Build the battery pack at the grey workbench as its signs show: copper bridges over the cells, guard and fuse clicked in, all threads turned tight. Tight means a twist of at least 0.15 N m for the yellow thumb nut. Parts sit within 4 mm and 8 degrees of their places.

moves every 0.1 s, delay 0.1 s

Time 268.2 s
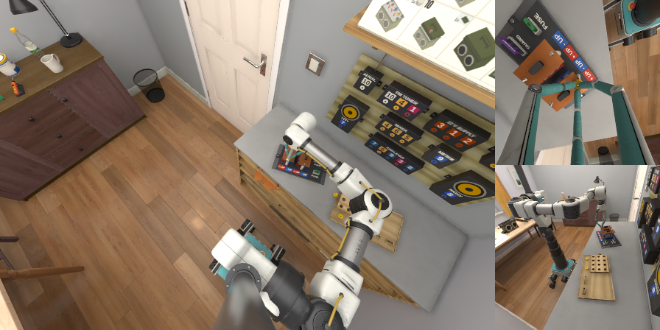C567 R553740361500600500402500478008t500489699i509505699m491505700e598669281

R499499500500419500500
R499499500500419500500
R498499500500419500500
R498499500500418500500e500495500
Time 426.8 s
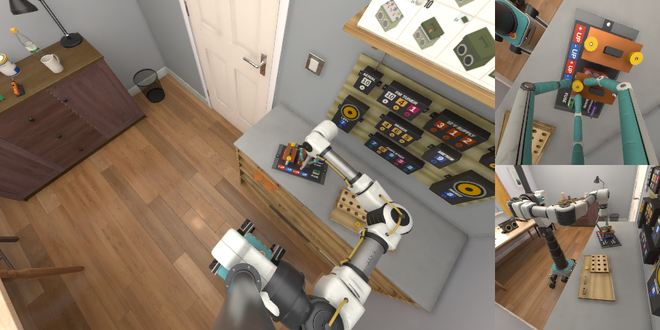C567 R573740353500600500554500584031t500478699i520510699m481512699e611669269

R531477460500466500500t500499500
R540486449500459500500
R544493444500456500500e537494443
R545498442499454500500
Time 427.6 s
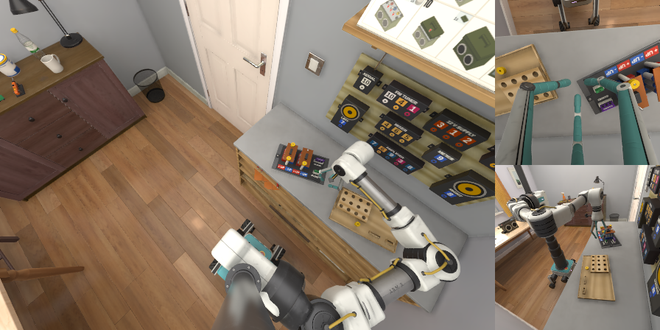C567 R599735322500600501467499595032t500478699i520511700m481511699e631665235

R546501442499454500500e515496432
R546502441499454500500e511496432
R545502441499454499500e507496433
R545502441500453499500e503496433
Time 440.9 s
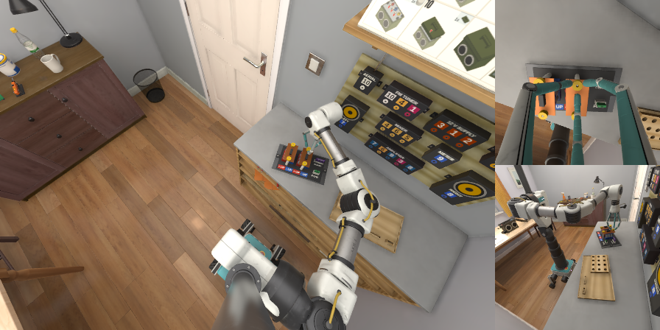C567 R581740375501600501570500429027t500482699i517510700m481511700e593676283

R499498500500424500500t500504500i496497500m504497500
R499498499500421500500t500506500i495497500m504497500
R499499499500419500500t500501500i499499500m501499500e502491500
R498499499500419500500t500505499i494496498m507496498
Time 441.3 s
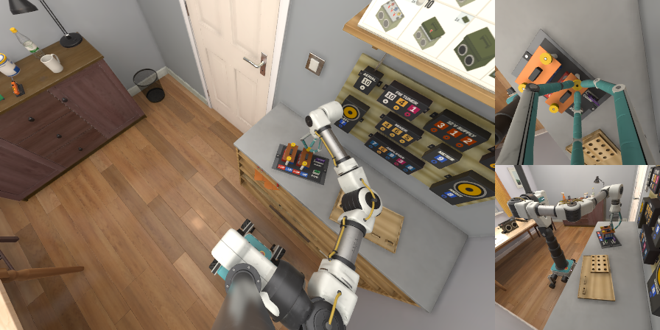C567 R581739375500600500600500507014t500487700i511506700m487507700e594673284

R499499500500418500500t500502500i498499500m502499500
R498499499500419500500t500502499i497499499m502499499
R499499500500419500500t500506498i493496498m506497498e501492500
R499499500500419500500t500500501i501501501m500500501
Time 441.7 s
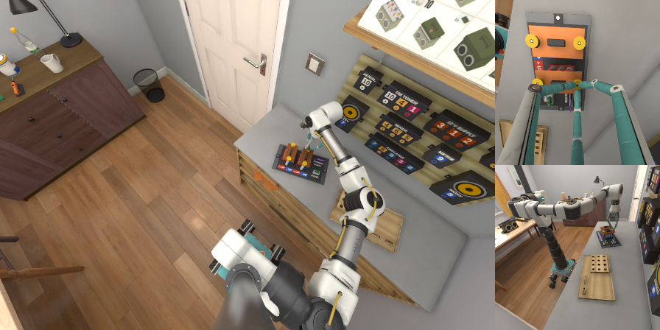C567 R581739375500600500566500575008t500490699i508505699m491505699e595672283

R499499500500418500500t500498501
R499499499500418500500t500497501
R499499499499418500500e498492502
R498499499500418499500
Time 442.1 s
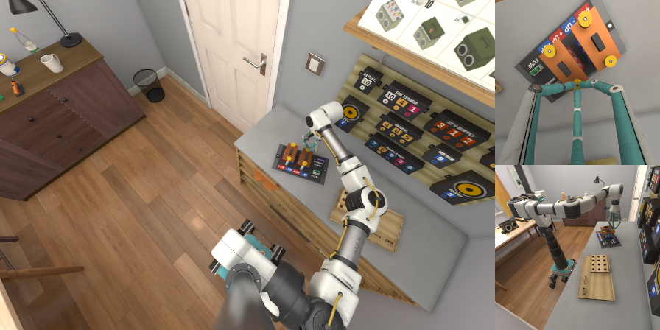C567 R581739375500600500474500596008t500489699i509505700m491505700e596669283

R498498500500419500500
R498499500500419500500
R499499500500419500500e498495502
R498499500500418500500
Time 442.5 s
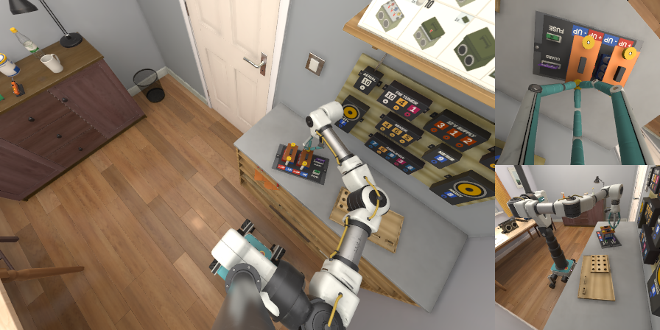C567 R581739375500600500414500551008t500489699i509505700m491505700e596668283

R498498499500418499500
R499499499500418499500
R499499499500418500500e499496501
R499499500500419500500
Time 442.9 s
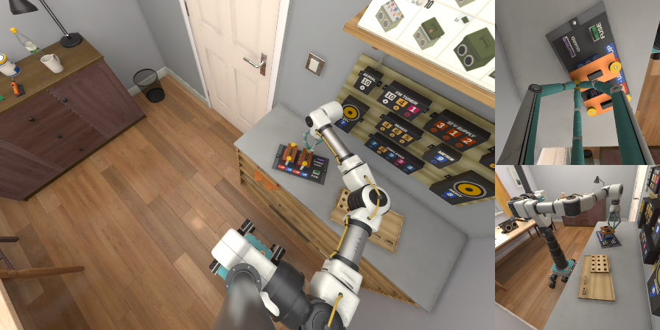C567 R581739375500600500410500456008t500489699i509505700m491505700e596666284

R499499500500419500500
R498499500500419500500
R498499500500422500500e499497500
R498502499500443500500
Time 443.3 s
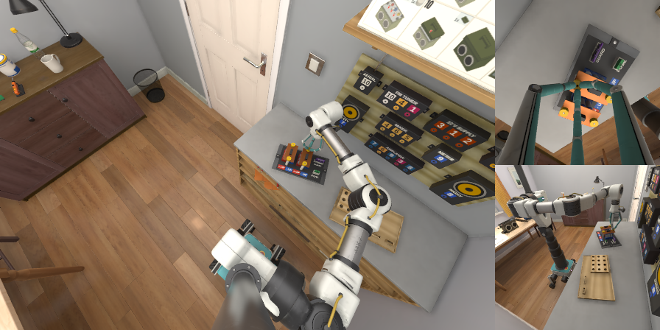C567 R581739375500600500466500406008t500489699i509505700m491505700e596666284

R499505499500470500500
R499506499500510500500
R499504499500543500500
R499504500500566500500e498505501
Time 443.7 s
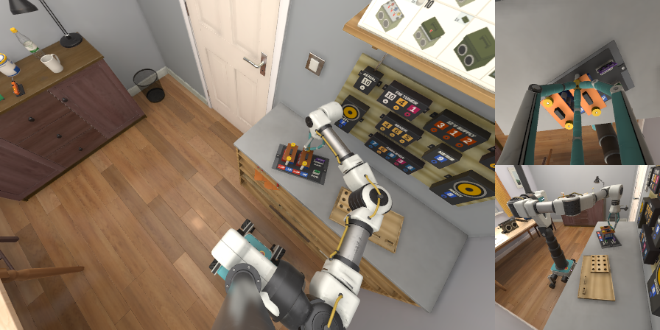C567 R581740375500600500504500400008t500489699i509505699m491505699e596666284

R499504500500576500500e498504502
R499503500500580500500i500501500
R499503500500582500500
R499503499500583500500
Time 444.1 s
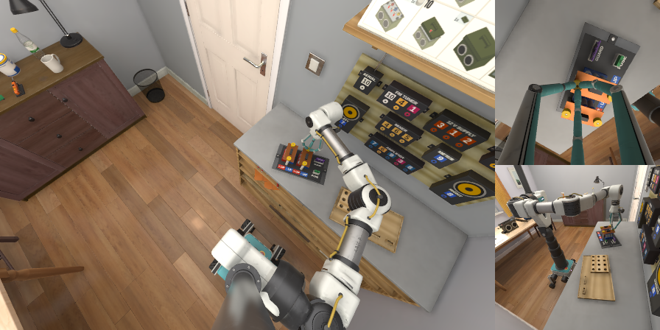C567 R581740375500600500432500427008t500489699i509505699m492506699e596666284

R499503499500583500500e499506501
R499503499500583500500m498499500
R499503499499583500500
R498503499499583500500i500501501m498499501e496507502
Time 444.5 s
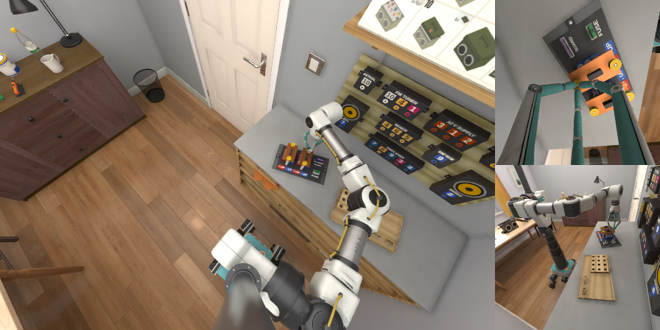C567 R581740375500600501400500506008t500489699i509505699m491506699e596668284

R498503500499583500500
R499503500500583500500e498505501
R499503500500583500500i500502501m498499501
R499503499500583500500t500501500
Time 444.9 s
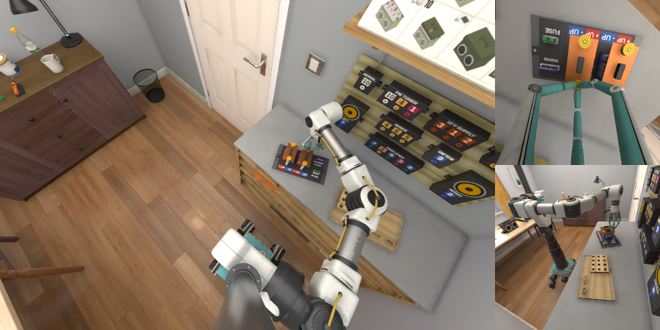C567 R581740375500600500432500574008t500489700i509504699m491505699e595669284

R499503499500583500500
R499503499500583500500i501503501e498507502
R499503499499583500500i501503501
R499503499499583500500
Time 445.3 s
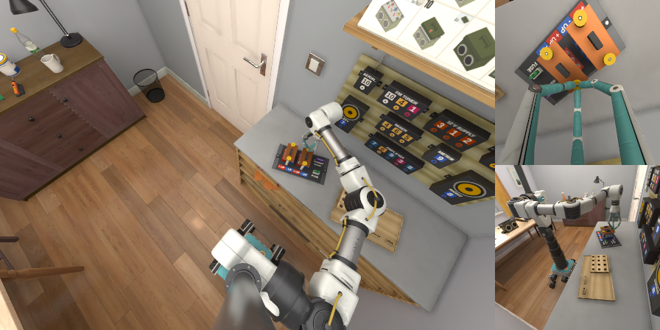C567 R581740375500600501514499599008t500489700i509504699m491505699e595671284

R499503499500583500500i501503501
R499503499500583500500m498499501e497509501
R499503499500583500500t500502499i501504501
R499503499500583500500t500501499
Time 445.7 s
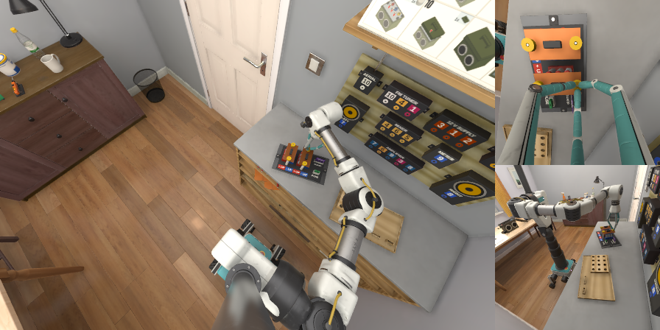C567 R581740375500600500585500552008t500489700i509505699m491506699e594673284

R499503499500583500500t500501500e496510501
R499503499500583500500
R498503499500579500500
R498503499500558500500i502502501
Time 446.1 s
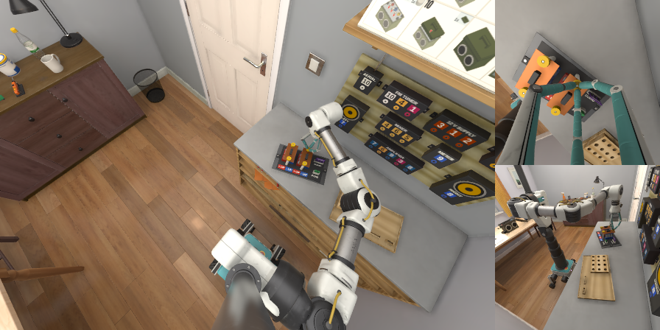C567 R581740375500600500591500457008t500490699i508506699m491505699e593677284

R498503499500535500500t500499500m497499501
hold
hold
hold
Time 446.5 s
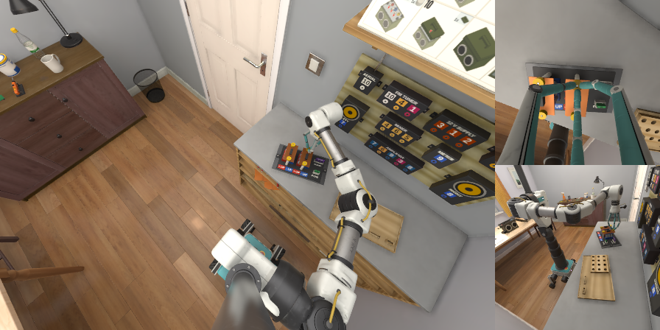C567 R581740375500600501568500427008t500490699i508506699m491505699e593678284

Ri503501501
hold
R498501500i503501502m497499502
R498498500
R498496500499485500500e500493501
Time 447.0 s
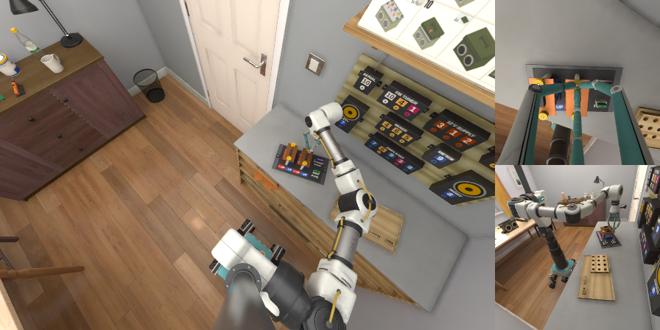C567 R581740375500600500567500425008t500489699i509506700m491505700e593678284

R498497500500462500500i503500501e503490501
R498497499500440500500i500499499m498500500
R498498499500428500500i498499498m501501499
R499498499500422500500i498499499m502501499
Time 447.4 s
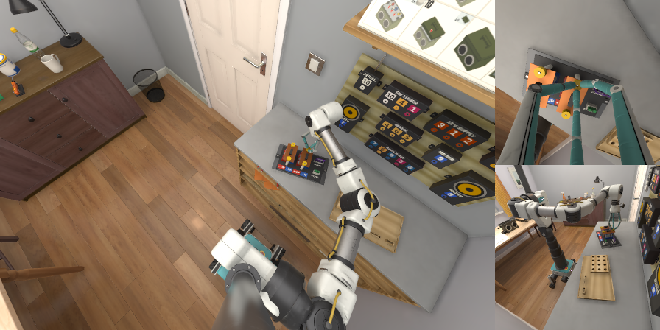C567 R581739375500600500594500467010t500489699i510506700m489504700e594675284

R499499500500420500500m502501499e501490502
R499499499500420500500
R499499499500419500500
R499498500500419500500
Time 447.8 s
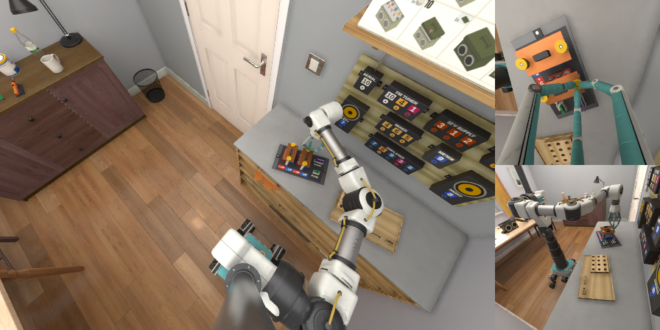C567 R581740375500600500586500551008t500489699i509505700m491505700e595673283

R498499500500419500500e500492502
R498499500500419500500
R499499499500419500500
R499499499500419500500
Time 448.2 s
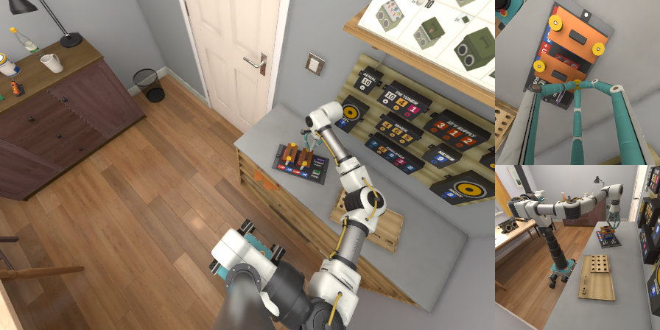C567 R581739375500600500516500599008t500489699i509505700m491505700e595671283

R499499499500420500500e499493503
R498499500500420499500
R498499500500419499500
R498499500500419500500
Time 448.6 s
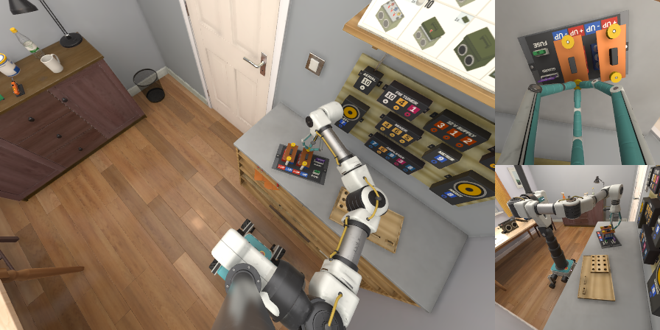C567 R581739375500600500435500576008t500489699i509505700m491505700e596669283

R499499500500419500500e499494502
R499499500500419500500
R499498499500419500500
R498498499500419500500
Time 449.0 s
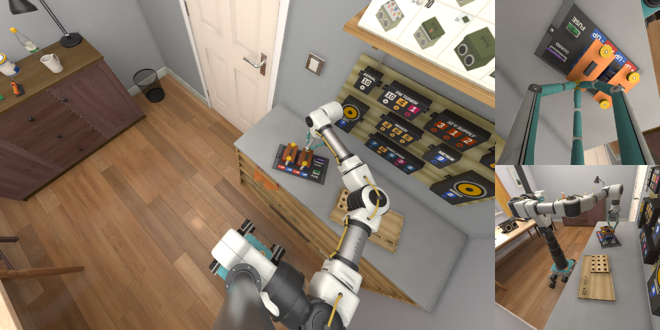C567 R581739375500600500400500510008t500489699i509505700m491505700e596667283

R499499499500419500500e499495501
R499499499500419499500
R499499500500419499500
R498499500500419500500
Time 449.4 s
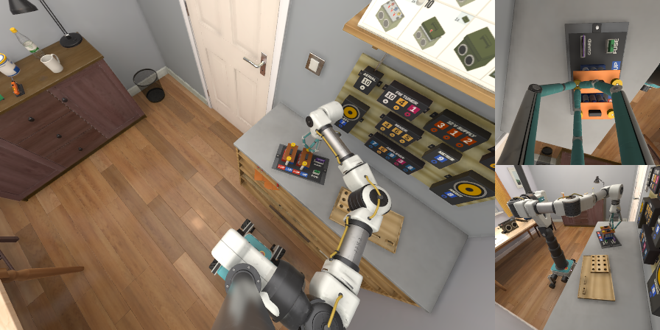C567 R581739375500600500429500430008t500489699i509505700m491505700e596666283

R498499500500420500500e498497502
R498501500500435500500
R499504499500458500500
R499506499500494500500
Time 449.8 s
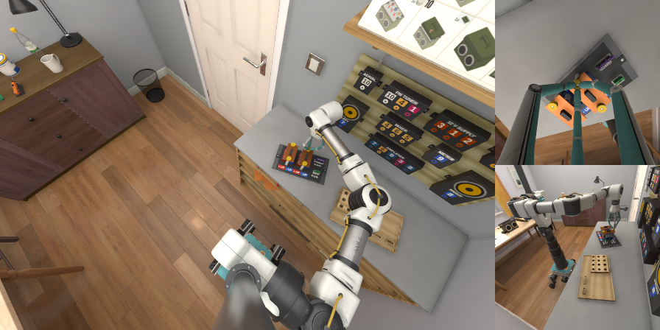C567 R581740375500600500501500400008t500489699i509505700m491505700e596665284

R499505499500531500500
R499503499500558500500e499504500
R499503500500573500500
R499503500500580500500
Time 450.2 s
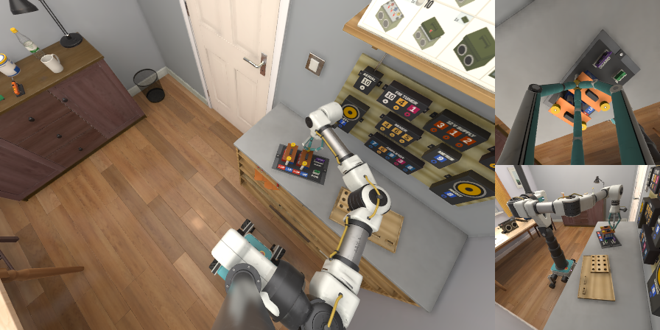C567 R581740375500600500463500407008t500489699i509504699m491506699e596666284

R498503500500582500500
R498503500500583500500i501502501e498505501
R498503500500583500500m499499501
R498503500500583500500m498498501
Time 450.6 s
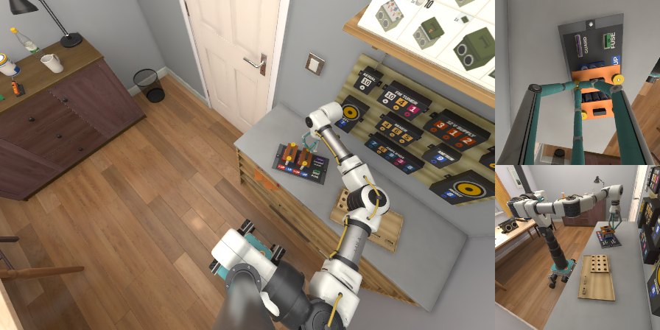C567 R581740375500600500405500469008t500489699i509504699m492506699e596667284

R498503499500583500500e499505501
R499503499500583500500i500503501
R499503499500583500500t500501500
R499503499500583500500
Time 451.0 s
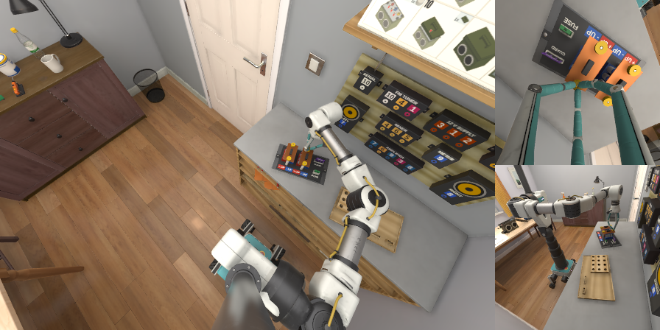C567 R581740375500600500416500554008t500489700i509504699m492505699e596669284

R499503499500583500500m497499501e498507501
R499503500500583500500i501503501
R499503500500583500500
R499503500500583500500i501504501
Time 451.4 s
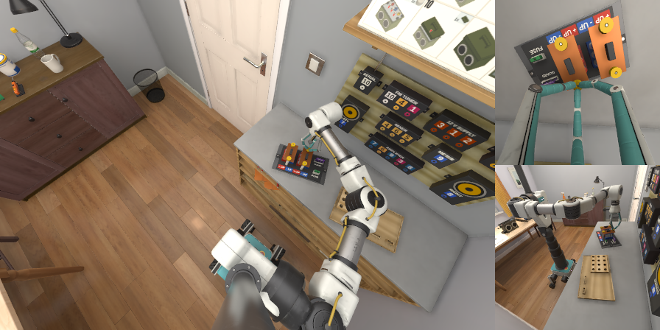C567 R581740375500600500488500599008t500489700i509505699m491505699e595671284

R499503499500583500500e497508501
R499503499500583501500
R499503499500583500500
R499503499500583500500e497509501
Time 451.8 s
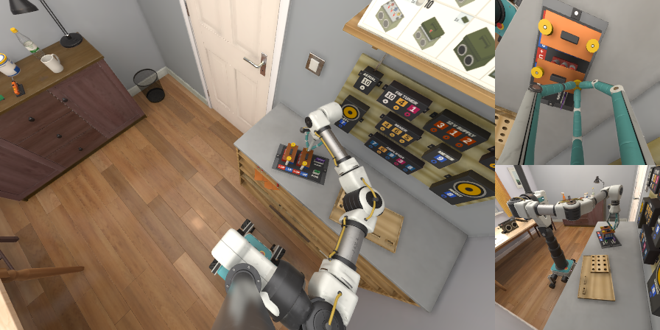C567 R581740375500600500560500580008t500489700i509506699m491505699e595672284

R499503499500583500500m497500501
R499503499500583500500
R499503499500583500500e496510501
R499503499500583500500
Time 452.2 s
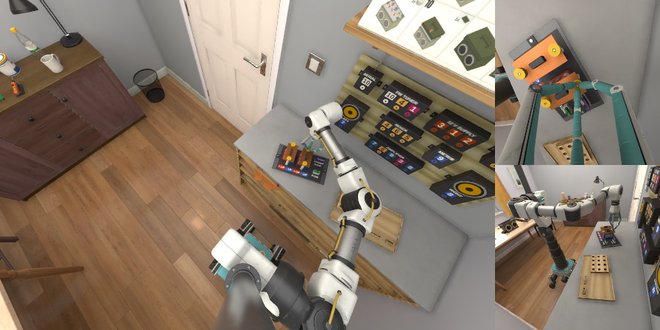C567 R581740375500600500600500504008t500489700i509506699m491505699e594675284

R499503499500582500500i502502501
R499503499500567500500m497501501
R499503499500544500500
hold
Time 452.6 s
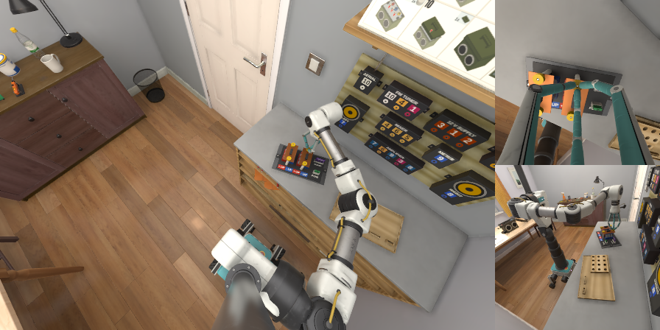C567 R581740375500600500572500431008t500489700i509506699m491505699e593678284

hold
hold
Rm497501502
Ri503501502
